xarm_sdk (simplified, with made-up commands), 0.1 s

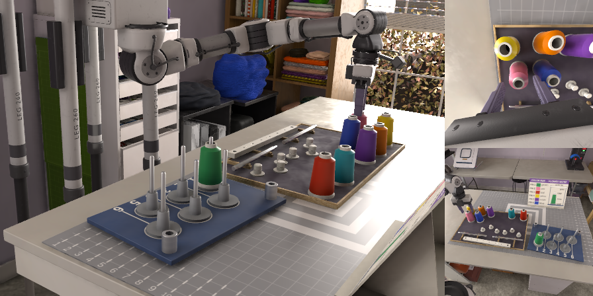R 751 283 104, 0 0 -100, 27 -96 0, 58. Base. Camera 1244 -1022 436, -55 77 -32, 81 59 4
arm.set_servo_cartesian([750.7, 283.2, 104.2, -180.0, -0.2, 15.9])
arm.set_gripper_position(447)
base.move(0.0, 0.0, 0.0)

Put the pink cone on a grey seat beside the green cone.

arm.set_servo_cartesian([750.6, 283.3, 84.9, -180.1, -0.1, 16.0])
arm.set_gripper_position(452)
base.move(-0.3, 0.0, 0.0)
